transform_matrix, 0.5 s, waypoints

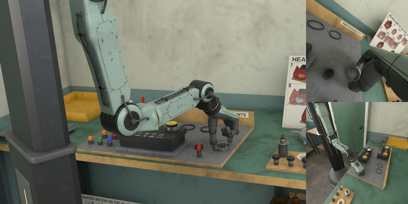R 586 123 39, 0 -1 -100, 97 24 0, 44, tips 20 12 149, 20 99 150, 8 52 89, -13 48 79. Base. Camera -476 -1279 747, 47 83 -29, 85 -51 -9
matrix: -0.236 0.972 -0.003 0.586 0.972 0.236 -0.006 0.123 -0.005 -0.004 -1.000 0.039; gripper: 0.044; thumb: 0.020 0.012 0.149; index: 0.020 0.099 0.150; middle: 0.008 0.052 0.089; ring: -0.013 0.048 0.079
base: 0.000 0.000 0.000

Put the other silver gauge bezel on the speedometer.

matrix: -0.236 0.972 0.002 0.585 0.972 0.236 -0.004 0.122 -0.004 0.001 -1.000 0.033; gripper: 0.032; thumb: 0.020 0.021 0.149; index: 0.020 0.090 0.150
